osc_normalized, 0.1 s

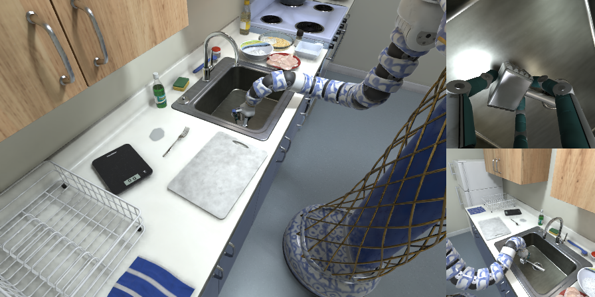R 668 -355 724, 27 -7 -96, 15 -98 12, 49, tips 0 -50 146, 22 12 147, -19 11 144. Camera 578 745 1677, 12 -67 -73, -98 -19 2

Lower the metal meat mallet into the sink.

[-0.001, 0.005, 0.003, 0.000, 0.000, 0.000, 0.09, 0.000, -0.033, 0.000, 0.056, 0.035, 0.002, -0.062, 0.041, 0.006]
